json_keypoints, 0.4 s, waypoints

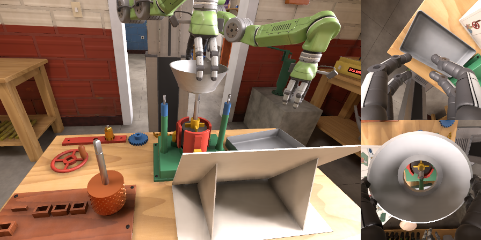R 526 40 350, 0 0 -100, -100 -1 0, 126, tips 19 -88 137, 18 88 138, -18 88 138, -18 -89 137. L 472 433 221, 0 0 -100, 65 -76 0, 34, tips 18 26 147, 18 -24 147, -18 -25 147, -18 25 147. Base. Camera 1051 -90 490, -85 14 -50, 13 99 5
{"right": {"points": [526.4, 40.8, 469.9, 599.3, 40.9, 349.8, 453.2, 40.1, 349.9], "thumb": [19.0, -88.3, 136.8], "index": [18.4, 87.7, 137.5], "middle": [-18.4, 87.6, 137.8], "ring": [-18.4, -89.0, 136.7]}, "left": {"points": [472.8, 433.3, 340.5, 489.8, 412.6, 220.5, 454.9, 453.7, 220.5], "thumb": [18.1, 25.5, 147.0], "index": [18.4, -24.4, 146.6], "middle": [-18.4, -24.8, 146.5], "ring": [-18.4, 25.0, 146.9]}, "base": [0.0, 0.0, 0.000]}

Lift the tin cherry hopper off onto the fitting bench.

{"right": {"points": [528.7, -36.9, 469.1, 601.6, -36.8, 349.0, 455.5, -37.5, 349.2], "thumb": [18.7, -77.0, 142.2], "index": [18.4, 67.1, 146.4], "middle": [-18.4, 68.6, 145.8], "ring": [-18.4, -65.0, 146.7]}, "left": {"points": [472.4, 432.5, 340.9, 489.5, 411.9, 220.8, 454.5, 453.1, 221.0], "index": [18.4, -24.8, 146.7], "middle": [-18.4, -24.6, 146.6], "ring": [-18.4, 25.3, 147.0]}, "base": [-0.1, 0.0, 0.000]}
